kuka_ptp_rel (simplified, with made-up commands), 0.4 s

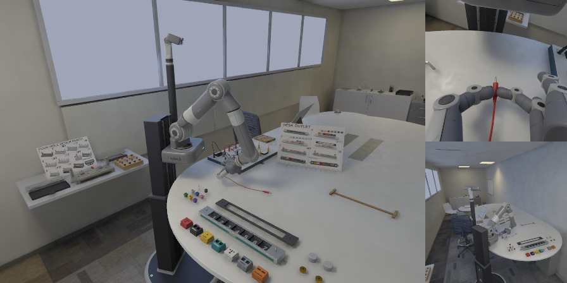R joints 17 40 6 119 -22 83 -118, 312 -27 48, -71 25 -66, 21 97 13, 4, tips 0 -16 159, 30 94 177, 0 11 161, -30 95 176. Torso joints 973. Base. Camera 686 -1408 798, -27 90 -35, 96 28 -2

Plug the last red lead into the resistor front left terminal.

PTP_REL {A1 1.84, A2 -10.27, A3 1.72, A4 -0.01, A5 -2.17, A6 7.87, A7 -4.93}
GRIP(0.0)
SET_thumb({thumb_x 0.0, thumb_y 1.0, thumb_z 0.0})
SET_index({index_x 0.0, index_y 2.5, index_z -1.4})
SET_middle({middle_x 0.0, middle_y -1.0, middle_z -1.0})
SET_ring({ring_x 0.0, ring_y 2.1, ring_z -0.9})
